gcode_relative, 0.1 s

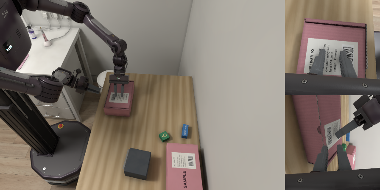R 393 100 122, 91 -2 -42, 42 0 91, 17. L 517 99 97, -1 -57 -82, -100 2 0, 28. Base. Camera 713 -622 1014, -5 62 -78, 100 8 0

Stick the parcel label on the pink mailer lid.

T1 G91 G1 X-0.6 Y0.0 Z0.4
T2 G91 G1 X-5.7 Y-0.1 Z-2.5
